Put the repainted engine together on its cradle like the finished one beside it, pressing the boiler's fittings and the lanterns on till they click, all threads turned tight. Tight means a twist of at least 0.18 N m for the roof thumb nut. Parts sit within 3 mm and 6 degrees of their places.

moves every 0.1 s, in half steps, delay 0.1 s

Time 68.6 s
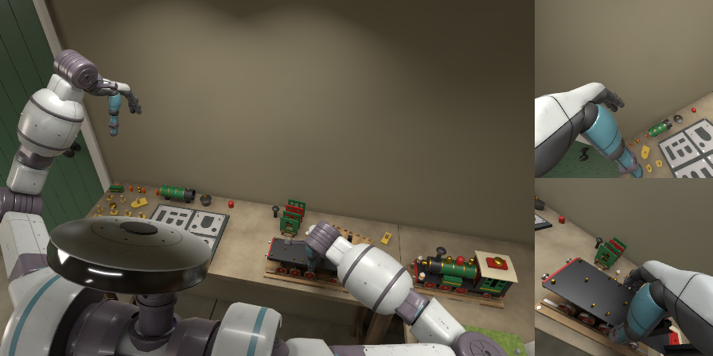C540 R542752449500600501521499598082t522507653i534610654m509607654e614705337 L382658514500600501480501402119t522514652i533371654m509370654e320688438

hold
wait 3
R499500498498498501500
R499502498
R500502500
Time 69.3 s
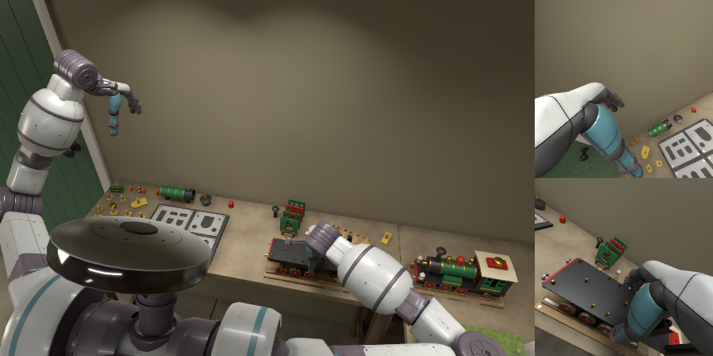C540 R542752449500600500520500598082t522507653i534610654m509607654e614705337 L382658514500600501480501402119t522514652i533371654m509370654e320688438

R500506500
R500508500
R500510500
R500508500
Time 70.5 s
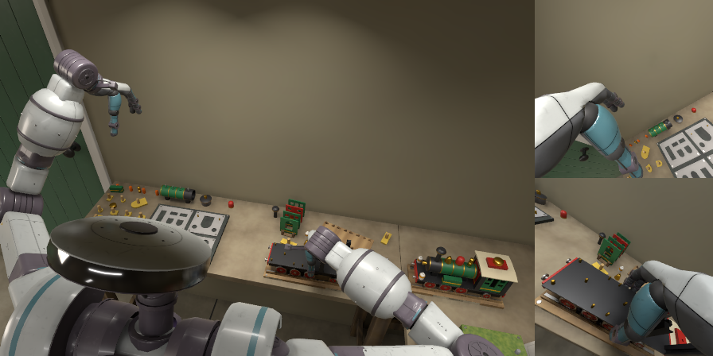C540 R542759449500600500520500598082t522507653i534610654m509607654e613707336 L382658514500600501480501402119t522514652i533371654m509370654e320688438

R500508500
R500508500
R500508500
R500508500
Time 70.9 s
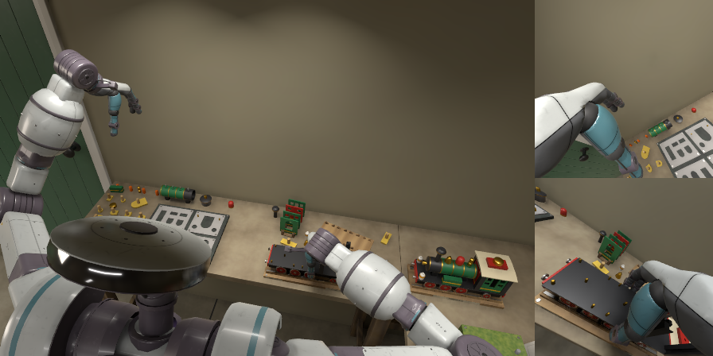C540 R542761449500600500520500598082t522507653i534610654m509607654e613708336 L382658514500600501480501402119t522514652i533371654m509370654e320688438

hold
hold
hold
R500500500t500517500i499490501m500493500
Rt500506500i500497500m500498500
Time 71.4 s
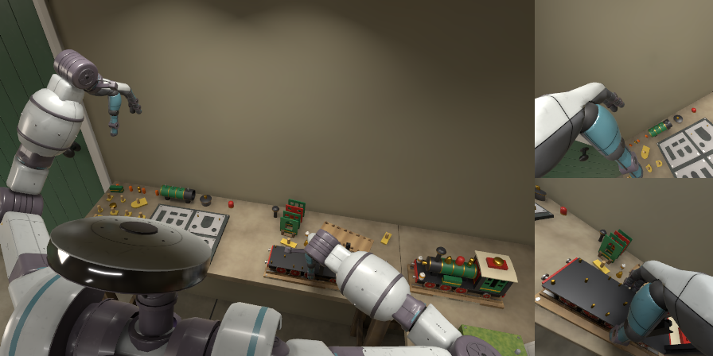C540 R542762449500600500520500598082t522506653i534610654m509608654e613709336 L382658514500600501480501402119t522514652i533371654m509370654e320688438

Rt500499500i500501500m500500499
Rm500500499
Rm500501500
Rt501500500i500501500
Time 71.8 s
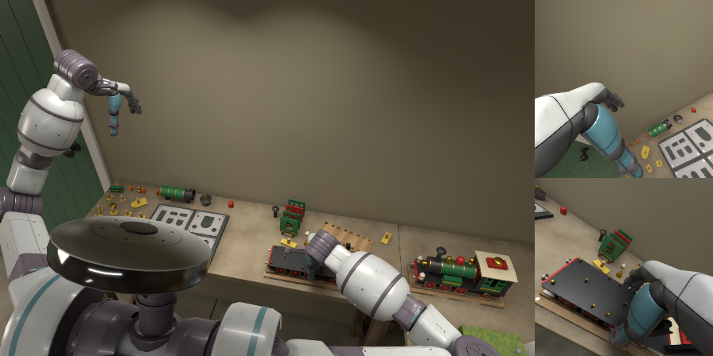C540 R542762450500600500520500598086t522504653i534612654m509609654e613709336 L382658514500600501480501402119t522514652i533371654m509370654e320688438

Rt500498500i500503500m500503500
Rt500494500i500506500m500508500
Rt500493500m500509500
Rt500497500i500502500m500506500
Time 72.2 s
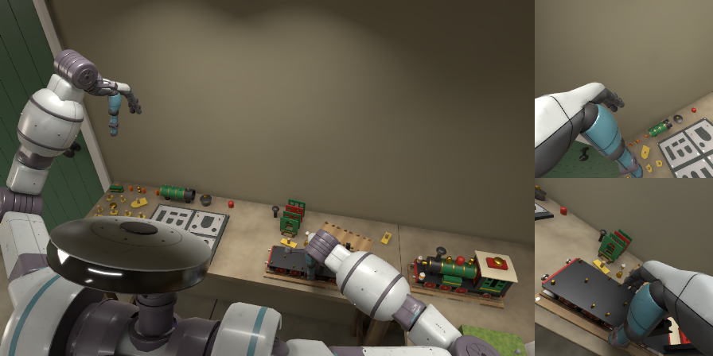C540 R542762449500600500520500598098t522499653i534617654m510617655e613709336 L382658514500600501480501402119t522514652i533371654m509370654e320688438

R499498498m500501500
R499492498
R500486500
R500476500m499499500
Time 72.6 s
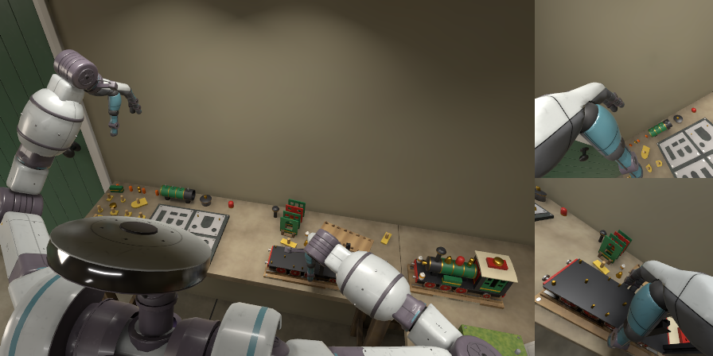C540 R542760449500600500520500598099t522498653i534617654m510618655e613708336 L382658514500600501480501402119t522514652i533371654m509370654e320688438

R500470500t500502500i500497500m499498500
R501460502t500505500i500494500m500495500
R500456504t500508500i500491500m500492500
R498450511502502499500t500510500i500490500m500490500
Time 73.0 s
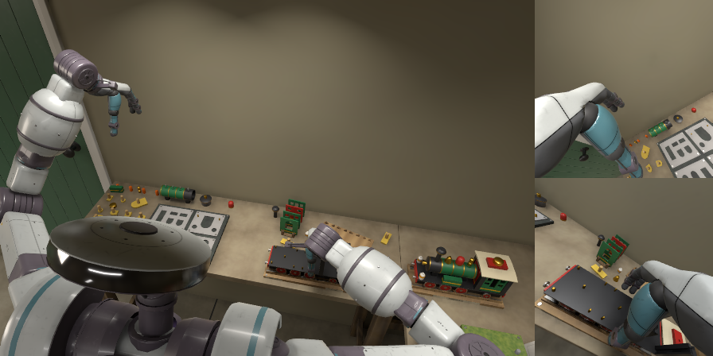C540 R542753450500600500520500598089t522503653i534611654m509613655e613706337 L382658514500600501480501402119t522514652i533371654m509370654e320688438

R494448519504502499500t500511500i500490500m500489500e497494527
R490450531504504499500t499511500i500489500m500489500e494500541
R488458543504504499500t499510500i500489500m500489500
R485468551504504499500t500510500i500489500m500489500
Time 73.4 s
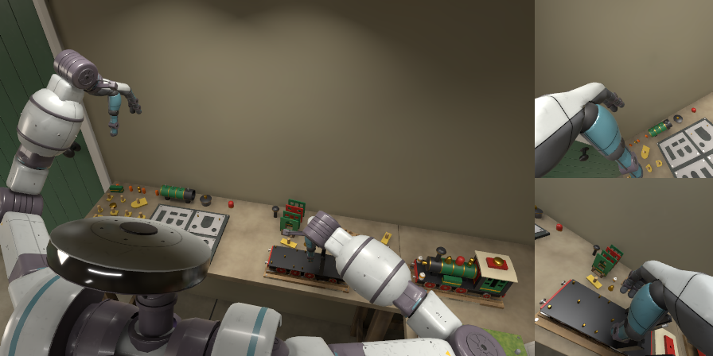C540 R541743455501600503523497597062t521516653i534598654m509599655e612706344 L382658514500600501480501402119t522514652i533371654m509370654e320688438

R484476555504504499500t500509500i500489500m500489500
R483482558506504498500t500509500i500489500m500489500
R483486558505504496500t500509500i500489500m500489500
R484492559506506498500t500510500i500489500m500489500
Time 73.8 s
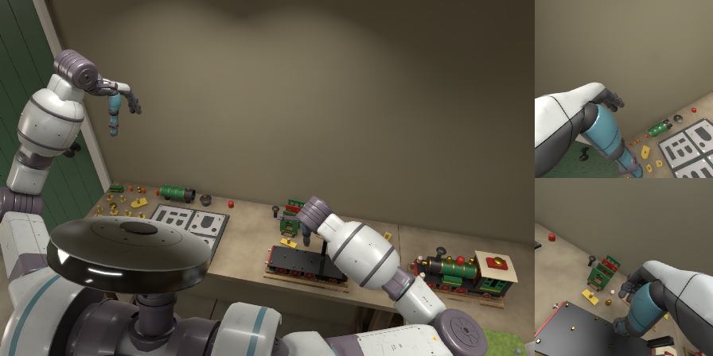C540 R537739467502600505525494597037t521527653i534584655m509585655e608711357 L382658514500600501480501402119t522514652i533371654m509370654e320688438

R484494559506506498500t500511500i500495500m500493500e476514556
R482500560506504498500t500511500i500495500m500495500
R482498560507504497500t500501499i499498499m500498499
R484504559507504497500t501507498i499493499m500494498
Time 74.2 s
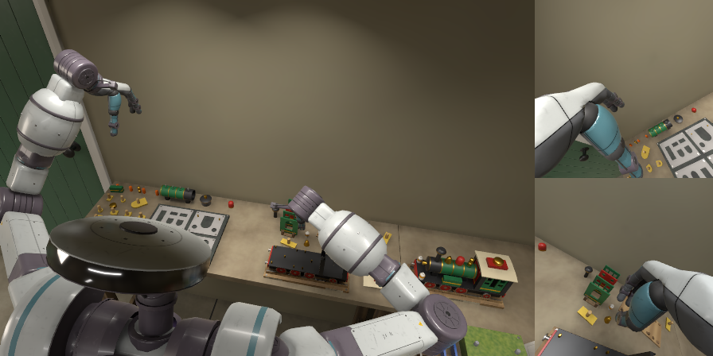C540 R534738480503600509529491595018t522539653i534576654m509577655e603714368 L382658514500600501480501402119t522514652i533371654m509370654e320688438

R484502559506506498500t500502500i500498500m500498500
R484504559506504498500t500504499m500499500
R481504558506504500500t501511497i499497498m500496498e473510547
R484508553506504500500t500500501i500501500m500500501e474510540
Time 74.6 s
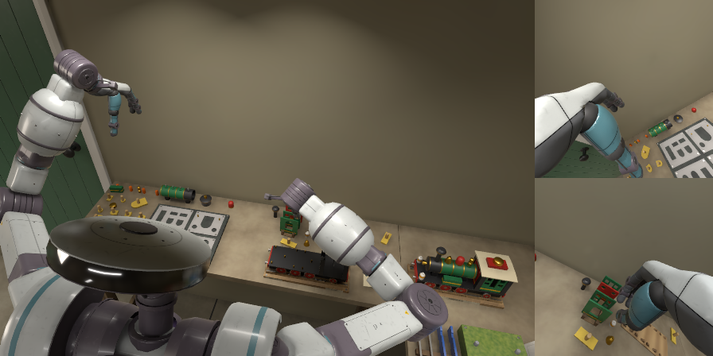C540 R531739492504599512532487594009t522544652i533573654m509574653e597717378 L382658514500600501480501402119t522514652i533371654m509370654e320688438

R487508550t500501500i500499500m500499500e475508537
R488510543504502499500t500505498i500497499m500497499
R492512535504502499500t499497501i500502501m500502501
R492514524i500503501
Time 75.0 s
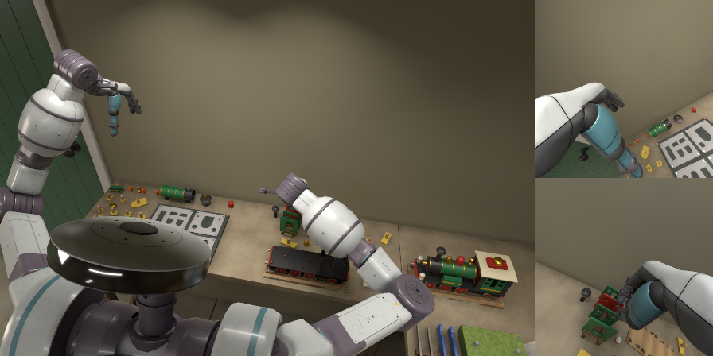C540 R528741501505599514534485593003t522547651i533571653m509571653e592719385 L382658514500600501480501402119t522514652i533371654m509370654e320688438

R495514515
R498510505502500499500m500501500
R501506502
R500502500
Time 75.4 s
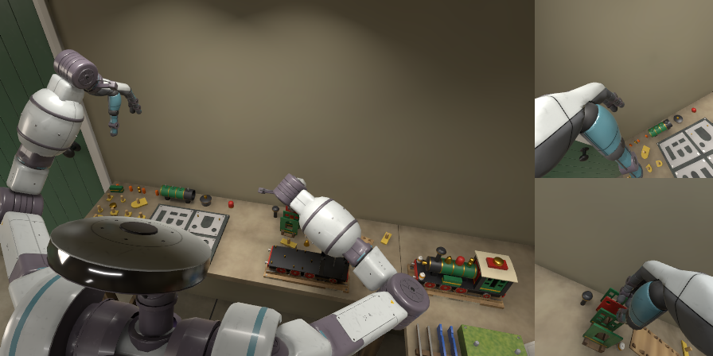C540 R528743503506599515534484593013t521541653i533575654m509575655e591721386 L382658514500600501480501402119t522514652i533371654m509370654e320688438

hold
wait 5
R500502500
hold
hold
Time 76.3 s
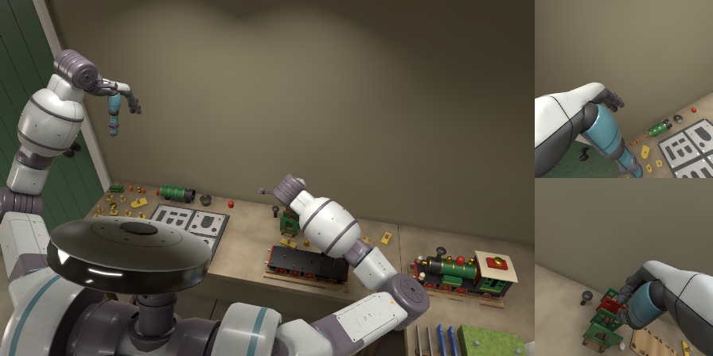C540 R528743503506599515534484593013t521541653i533575654m509575654e591721386 L382658514500600501480501402119t522514652i533371654m509370654e320688438

hold
R500512500500504500500
R499524498500508500500
R499538498
R500540500
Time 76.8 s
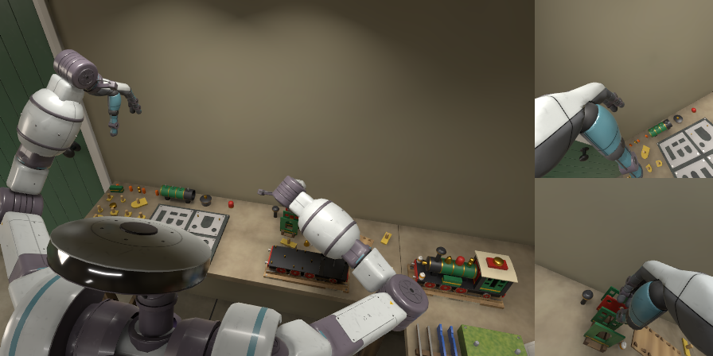C540 R528746503506599515537484592013t521541653i533575654m509575654e590723386 L382658514500600501480501402119t522514652i533371654m509370654e320688438

R500536500e501510491
R500528500e502506493
R502520499e502504493
R500514500
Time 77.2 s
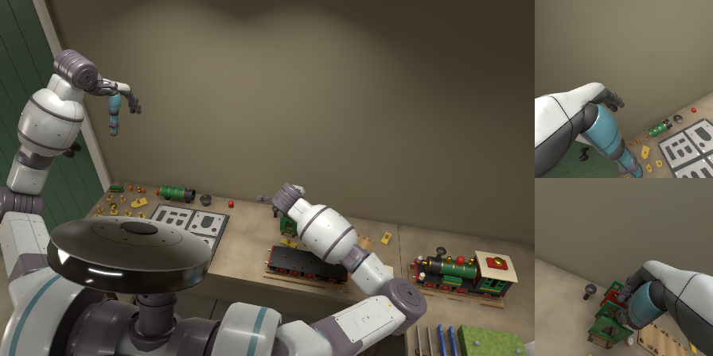C540 R528753503506599515537484592013t521541653i533575654m509575654e590725384 L382658514500600501480501402119t522514652i533371654m509370654e320688438

hold
R500502500
Rt500503500i500499500m500498500
Rt500506500i500496500m500495500
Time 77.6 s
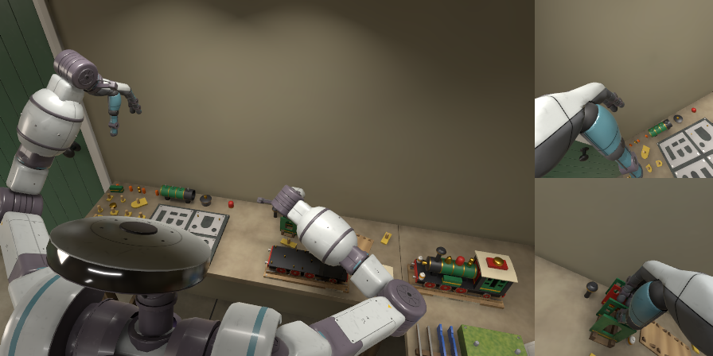C540 R528755503506599515537484592013t521541653i533575654m509575654e590725384 L382658514500600501480501402119t522514652i533371654m509370654e320688438

hold
Rt500505500i500495500m500495500
Rt500505500i500495500m500495500
Rt501500500i500495500m500499500
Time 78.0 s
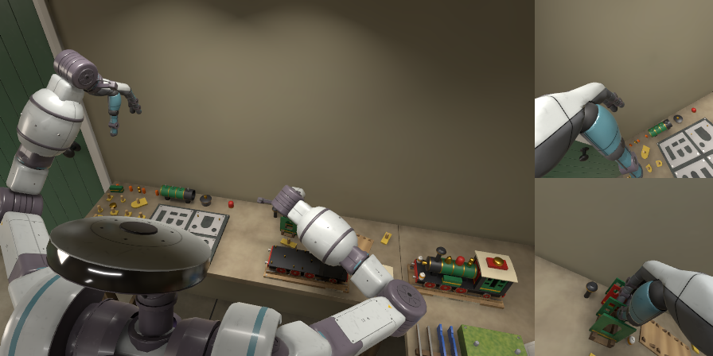C540 R528754503506599515537484592002t521547654i533570655m509570655e590725384 L382658514500600501480501402119t522514652i533371654m509370654e320688438

Rt500502499i500499500m500499499
Rt501507498i500499499m500497498
Rt501512496i499497498m500495497
Rt501514496i499495498m499494498
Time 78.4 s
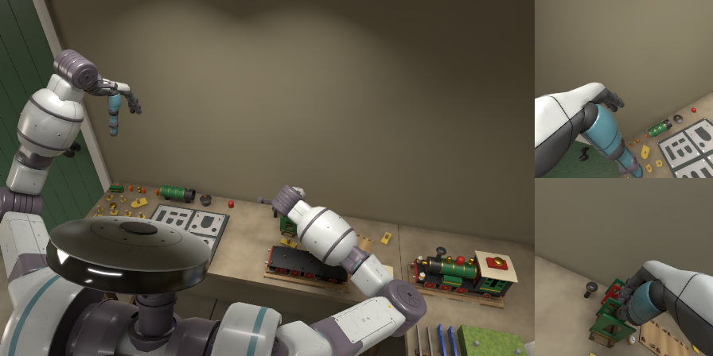C540 R528754503506599515537484592001t521548654i534568655m509569655e590725384 L382658514500600501480501402119t522514652i533371654m509370654e320688438

Rm499494497
Rt501512496
hold
hold
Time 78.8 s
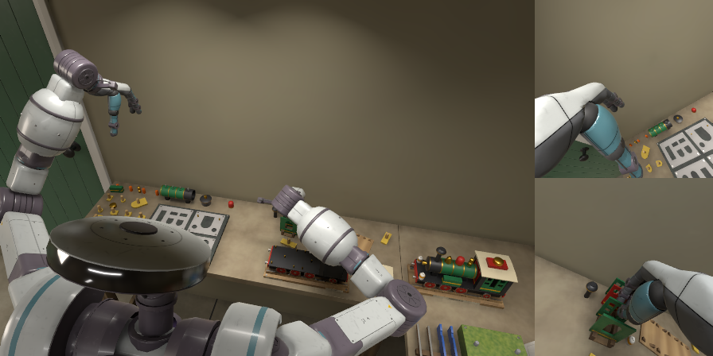C540 R528755503506599515537484592000t521549653i534568654m509569654e590725384 L382658514500600501480501402119t522514652i533371654m509370654e320688438

hold
R500480500
R500454500
R501422497
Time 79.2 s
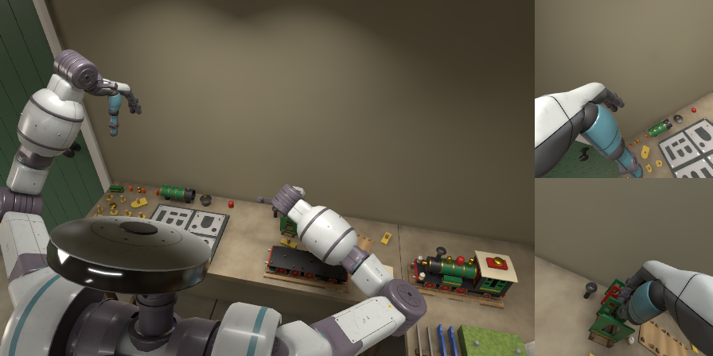C540 R528750503506599515537484592000t521549653i534568655m509569654e590724385 L382658514500600501480501402119t522514652i533371654m509370654e320688438

R502404493500498500500e509458514
R507386485e517446511
R512380474500496500500e520444503
R518384457e526448490
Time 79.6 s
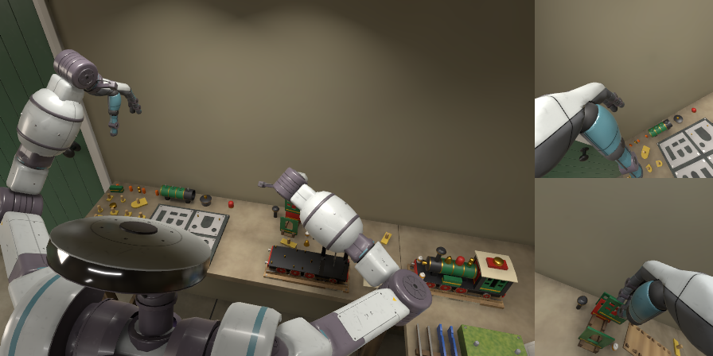C540 R529729500506599516535483592000t521549653i534568655m509569654e593714387 L382658514500600501480501402119t522514652i533371654m509370654e320688438

R528392443500496500500
R539416421498494501500
R545438404498494501500
R551464391498494501500e558468399
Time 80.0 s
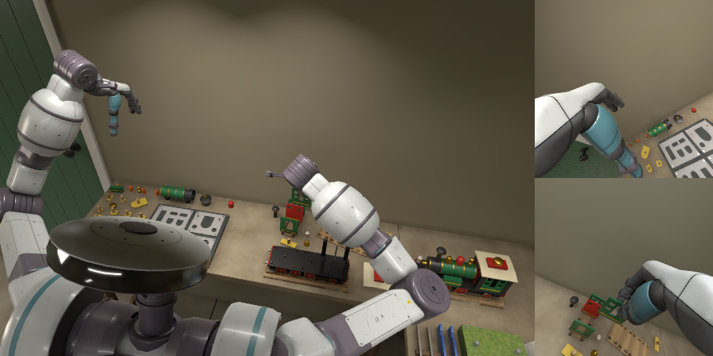C540 R536711485505599516532483593000t521549653i534568655m509569654e601706377 L382658514500600501480501402119t522514652i533371654m509370654e320688438

R553482386e560468381
R554496383498496501500e556466366
R552502384498494501500e548460356
R551506387e542450345
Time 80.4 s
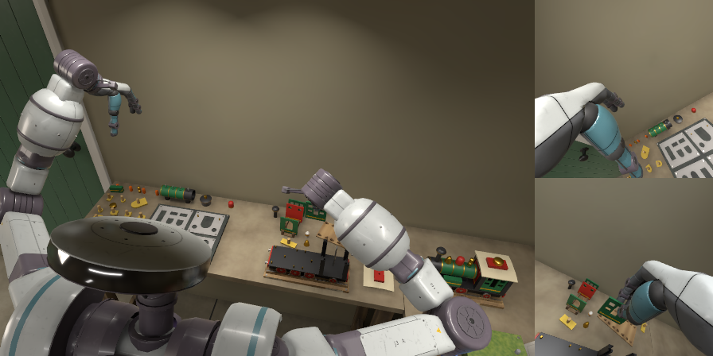C540 R546708462505598517529483594000t521549653i534568655m509569654e612699350 L382658514500600501480501402119t522514652i533371654m509370654e320688438

R550512389498496501500
R548524394498496501500
R544534402498496501500
R531544430
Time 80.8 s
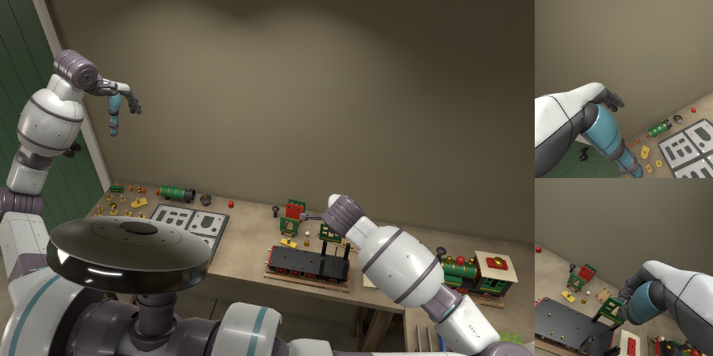C540 R556712440505598517526483595000t521549653i534568655m509569654e617685317 L382658514500600501480501402119t522514652i533371654m509370654e320688438

R516546462498498501500
R506538487
R504522499
R503508501498500501500
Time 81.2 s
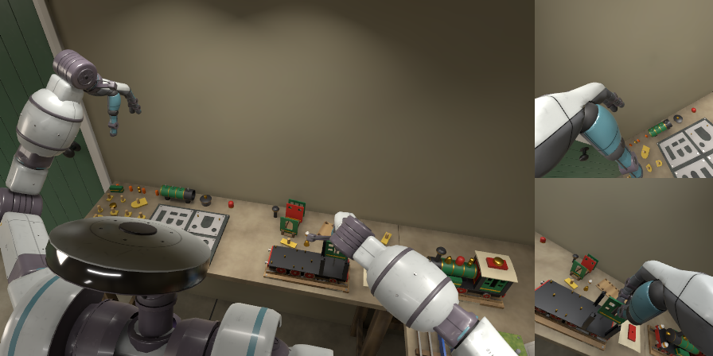C540 R558720435505599516525483595000t521549653i534568655m509569654e616679307 L382658514500600501480501402119t522514652i533371654m509370654e320688438

hold
hold
Ri498494497m500495498
hold
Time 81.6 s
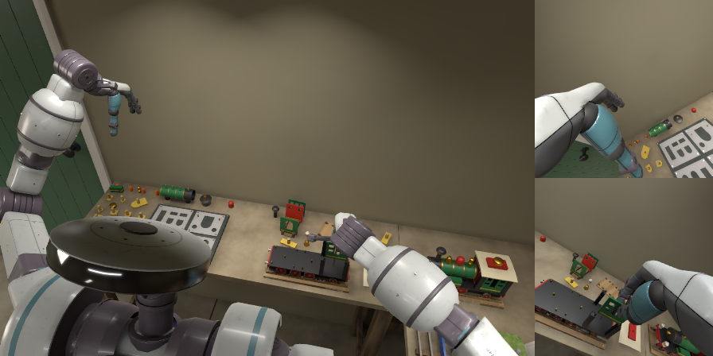C540 R558720435505599515525484596000t521549653i534568654m509569654e616679307 L382658514500600501480501402119t522514652i533371654m509370654e320688438

hold
hold
hold
R500502500497496503500
R503502501493492505500
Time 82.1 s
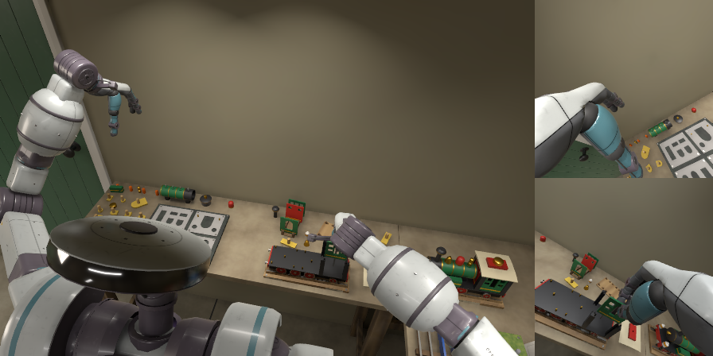C540 R558720435505599515525484596000t521549653i533568654m510569654e616679307 L382658514500600501480501402119t522514652i533371654m509370654e320688438

R503504501493494505500
R503504501
R500508500
R500510500
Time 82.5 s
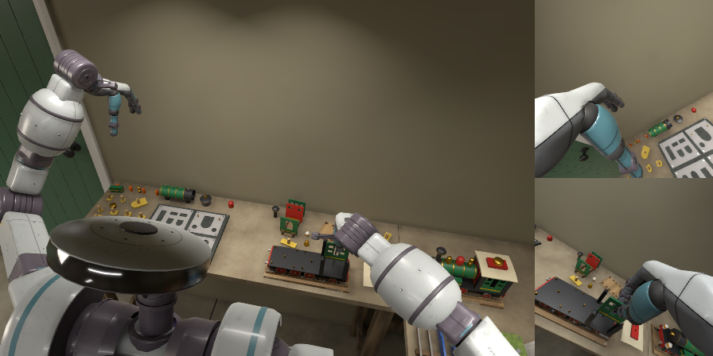C540 R559721435502599512522488597000t521549653i533568654m510569654e616679307 L382658514500600501480501402119t522514652i533371654m509370654e320688438

R500512500
R500512500
R500512500
R500500500
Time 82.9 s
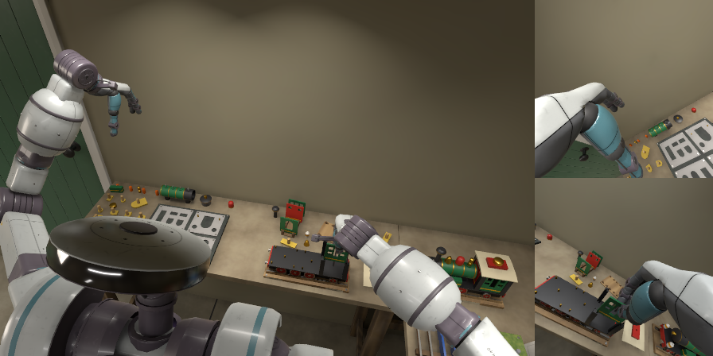C540 R559723435502599512522488597000t521549653i533568654m510569654e616679307 L382658514500600501480501402119t522514652i533371654m509370654e320688438

hold
hold
hold
Ri500495499
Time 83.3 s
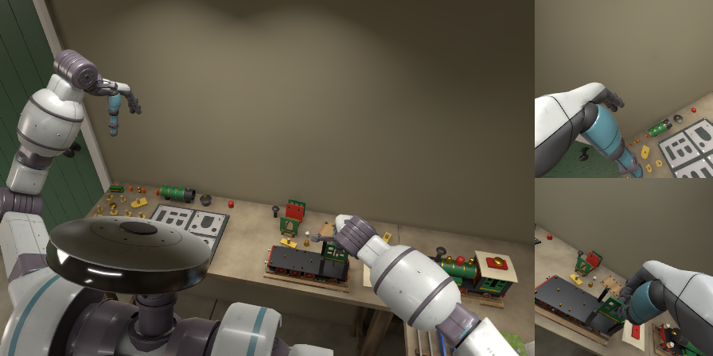C540 R559723435502599512522488597000t521549653i533568654m510569654e616679307 L382658514500600501480501402119t522514652i533371654m509370654e320688438

hold
hold
R497498499
R497494499
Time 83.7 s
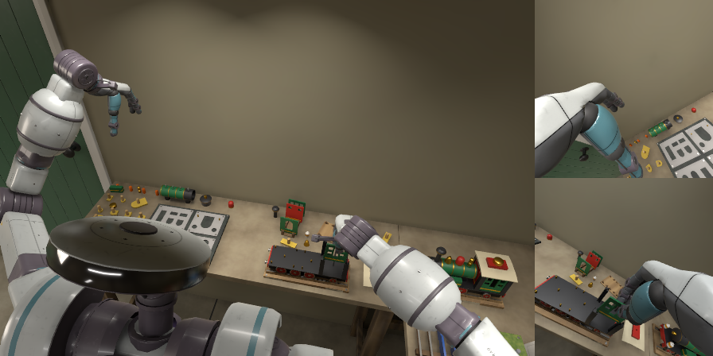C540 R559723435502599512522488597000t521549653i534568654m510569654e616679307 L382658514500600501480501402119t522514652i533371654m509370654e320688438

R500490500
R501490502
R500492500
R500494500
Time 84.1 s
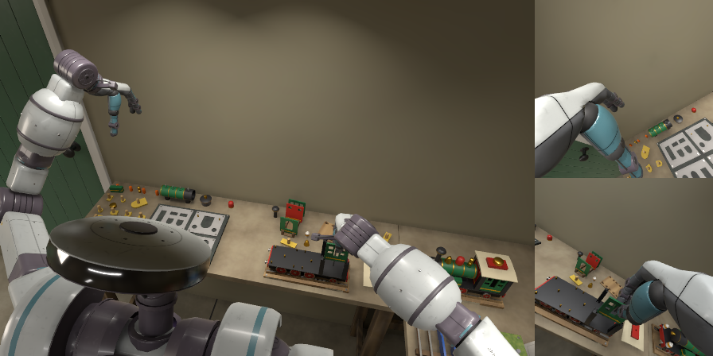C540 R558721435502599512522488597000t521549653i534568654m510569654e616679307 L382658514500600501480501402119t522514652i533371654m509370654e320688438

hold
hold
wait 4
R500502500497500499500
R498504501497502497500
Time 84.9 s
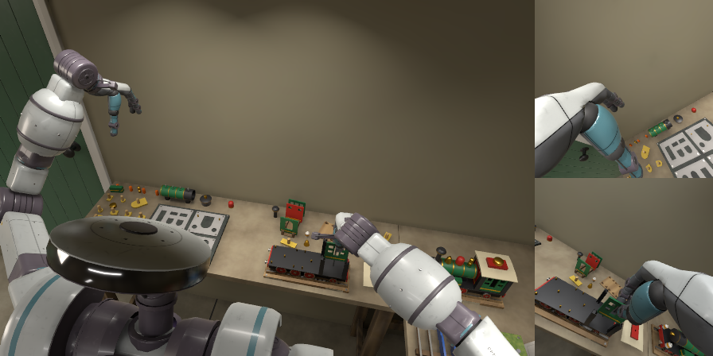C540 R558720435502599512522488597000t521549653i534568654m510569654e616679308 L382658514500600501480501402119t522514652i533371654m509370654e320688438

R498504501
R500506500
R502508499
R500510500
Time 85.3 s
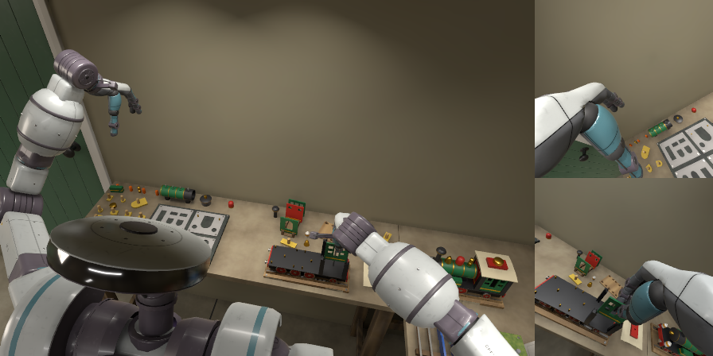C540 R558722435503599510523489597000t521549653i534568654m510569654e617680309 L382658514500600501480501402119t522514652i533371654m509370654e320688438

R500510500
R500512500
R500512500
R500510500
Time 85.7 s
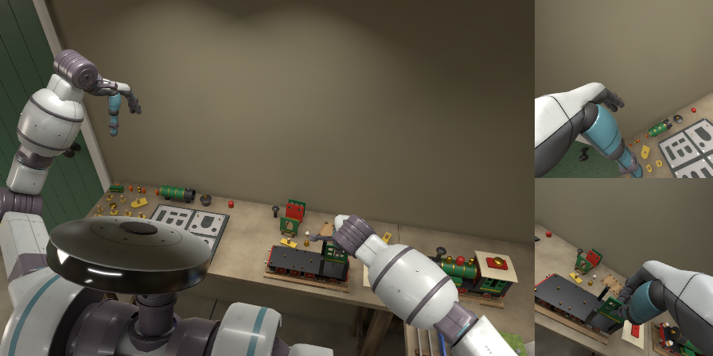C540 R558724435503599510523489597000t521549653i534568654m510569654e617680309 L382658514500600501480501402119t522514652i533371654m509370654e320688438

R500506500
hold
hold
R500502500
R500512500
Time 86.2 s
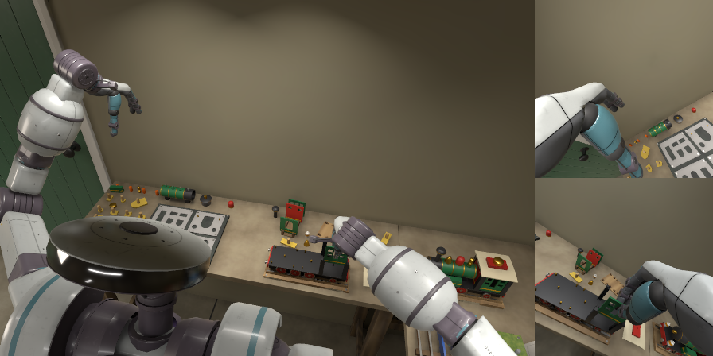C540 R558725435503599510523489597000t521549653i534568654m510569654e617680309 L382658514500600501480501402119t522514652i533371654m509370654e320688438

R500526500
R499536498
R500542500
R500542500
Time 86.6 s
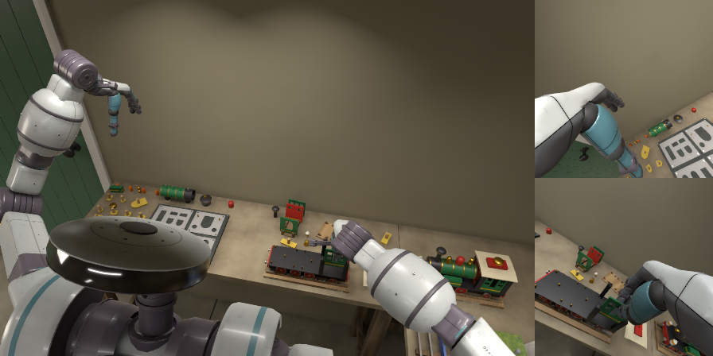C540 R558731435503599510523489597000t521549653i534568654m510569654e616681308 L382658514500600501480501402119t522514652i533371654m509370654e320688438

R500542500
R499538498
R500532500
R500522500
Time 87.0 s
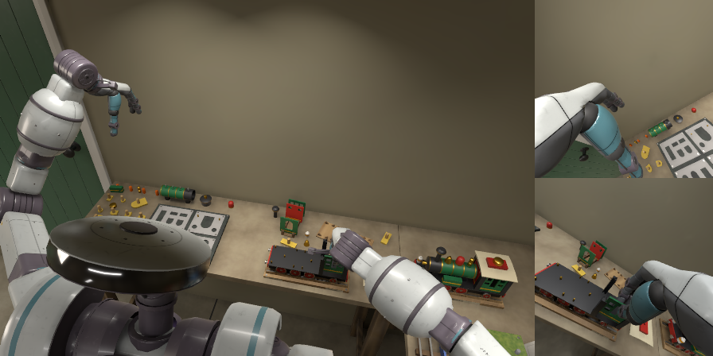C540 R558739435503599510523489597000t521549653i534568654m510569654e616682308 L382658514500600501480501402119t522514652i533371654m509370654e320688438

R500516500
hold
R500502500
hold
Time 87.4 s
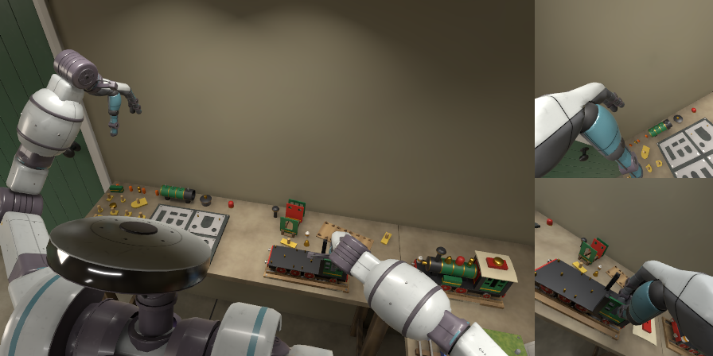C540 R558742435503599510523489597000t521549653i534568654m510569654e616682309 L382658514500600501480501402119t522514652i533371654m509370654e320688438

hold
Rt501506498i499497499m499497499
Rt499500500i500499500m500499500
Rt500499500i500501500m500501500
Ri500501500
Rt500500499i500501500m500502500
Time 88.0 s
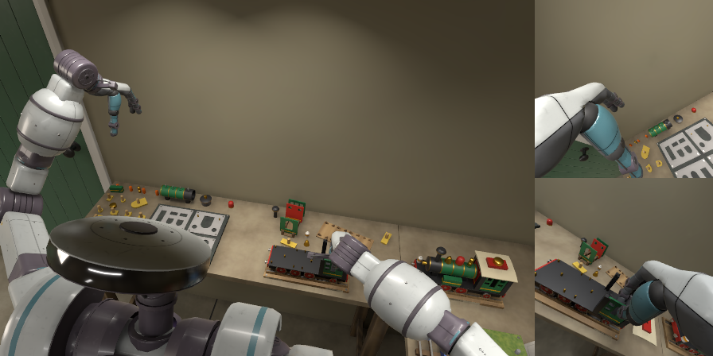C540 R558742435503599510523489597003t521547654i534569655m509570655e616682309 L382658514500600501480501402119t522514652i533371654m509370654e320688438

Rt500499500i500502500
Rt500495500i500505500m500505500
Rt500494500i500505500
Rt500496500i500503500m500503500
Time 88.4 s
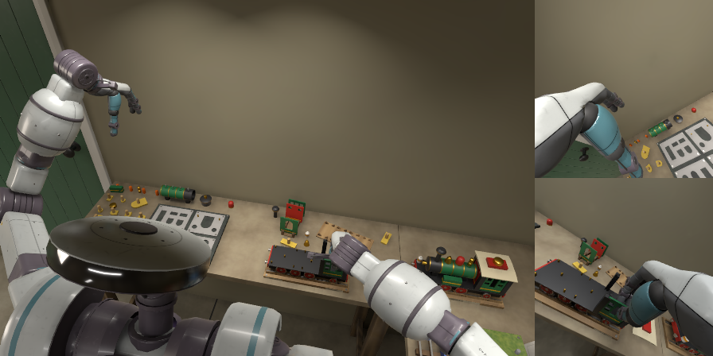C540 R558742435503599510523489597011t521543653i534574655m509574655e616682309 L382658514500600501480501402119t522514652i533371654m509370654e320688438

hold
R500488500
R500468500
R488446509
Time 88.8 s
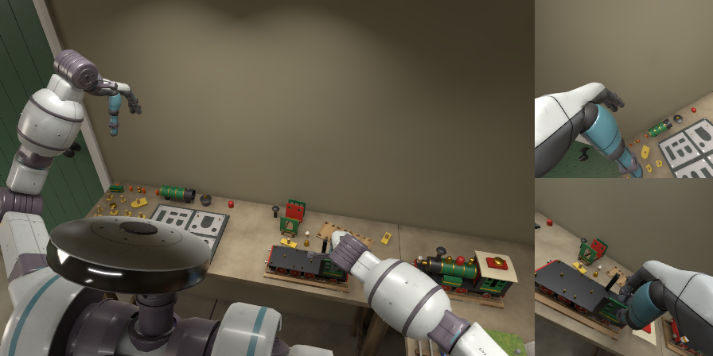C540 R558739435503599510523489597013t521541653i534575655m510575655e616682308 L382658514500600501480501402119t522514652i533371654m509370654e320688438

R467432525500502500500
R444440545500504500500
R430466563e491590636
R422488576499504498500e483594654
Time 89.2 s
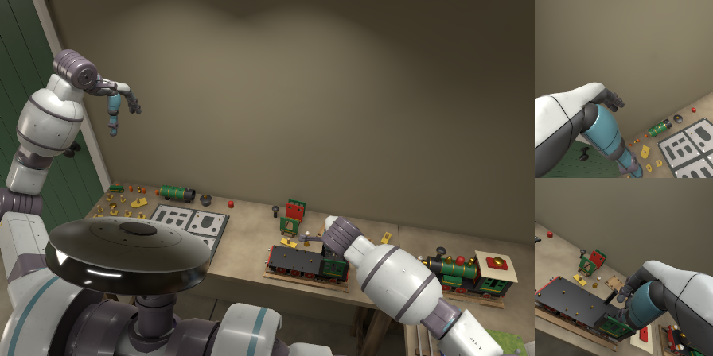C540 R549728443503599511525489596013t521541653i534575655m510575655e616694325 L382658514500600501480501402119t522514652i533371654m509370654e320688438

R425498590499504498500
R433500600499506498500
R442500612500506500500
R449502620502506499500
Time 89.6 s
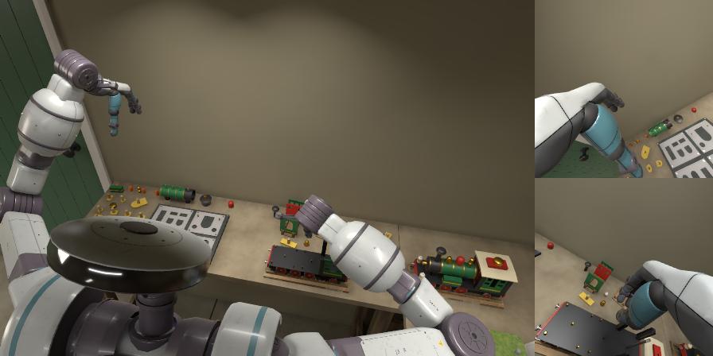C540 R535727463503599510528490595013t521541653i534575655m510575655e608710358 L382658514500600501480501402119t522514652i533371654m509370654e320688438

R457510623502506499500e440534623
R460518622e440526608
R466542609502504499500e446528582
R473564587502504499500
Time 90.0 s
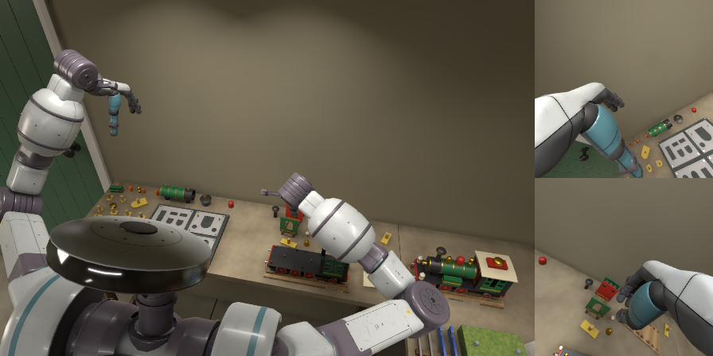C540 R527731487504600509531490594013t521541653i534575655m510575655e595717381 L382658514500600501480501402119t522514652i533371654m509370654e320688438

R486568554
R495560526
R500540506
R502520499
